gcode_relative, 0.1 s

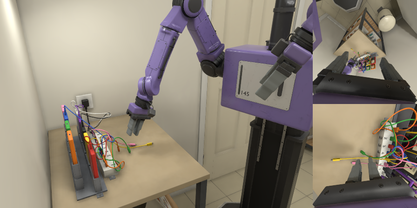R 448 -369 882, 32 -18 -93, 94 -7 34, 23. L 348 99 1158, 17 -48 -86, 94 34 0, 94. Base. Camera 926 333 1343, -61 -70 -37, -74 67 -3

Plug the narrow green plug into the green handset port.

T1 G91 G1 X-1.1 Y7.5 Z-9.8 A-0.5 B3.6 C5.5 S22.8
